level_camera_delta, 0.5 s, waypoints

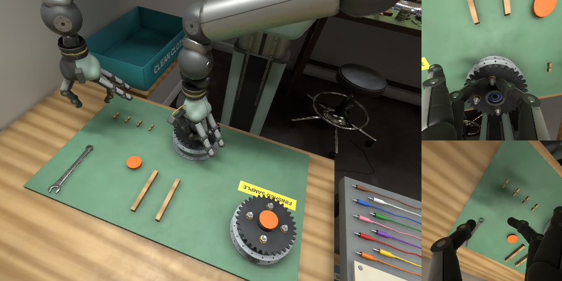R -293 481 533, 0 100 1, 94 0 35, 58, tips 0 -39 145, 23 103 129, 0 37 146, -23 101 131. L -3 521 469, 0 100 -1, -79 1 61, 12, tips 0 17 144, 23 -91 139, 0 -13 145, -23 -91 138. Base. Camera 626, 8 76 65, 99 -10 0

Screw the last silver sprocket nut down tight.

R500500500500500500499t500500500i500500500m500500500r500502498 L500503501500477501499t500499499i500489491m500502499r500490491 B500500500
